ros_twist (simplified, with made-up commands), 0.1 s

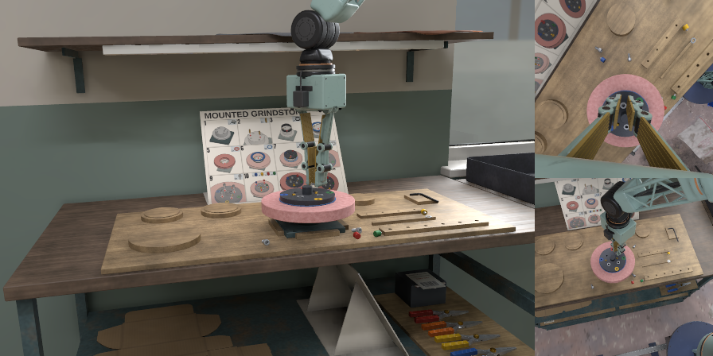R 612 478 129, 0 0 -100, -87 -49 0, 15. Base. Camera -508 852 381, 95 -21 -21, -23 -97 -3

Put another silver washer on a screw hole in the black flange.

twist: {linear: {x: 0.000, y: -0.002, z: -0.027}, angular: {x: 0.00, y: 0.00, z: 0.00}}
gripper: {position: 0.009}
cmd_vel: {linear: {x: 0.000, y: 0.000}, angular: {z: 0.00}}
